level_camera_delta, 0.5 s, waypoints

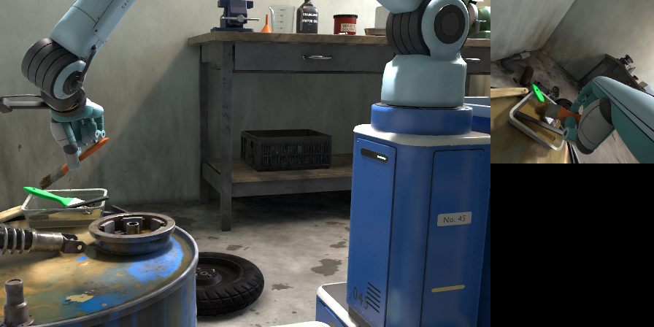R -330 195 1015, 7 95 30, -23 -28 93, 4, tips 22 40 128, 22 68 130, 8 54 75, -12 51 66, -26 50 60. Camera 323, 0 18 98, 100 -1 0

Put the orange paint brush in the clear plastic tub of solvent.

R494508515496507499496t501512494i502487493m500500500r500501500l501499501
